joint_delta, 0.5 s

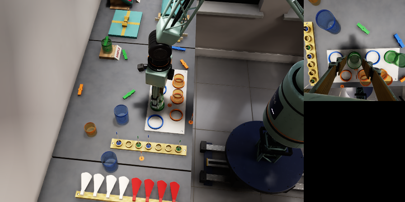R joints -6 40 118 0 21 16, 696 66 893, 0 0 -100, -17 -99 0, 67. Torso joints 159. Base. Camera 650 799 1979, 5 -55 -84, -99 -10 0

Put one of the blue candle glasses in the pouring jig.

R493475474500550527512 B500500500
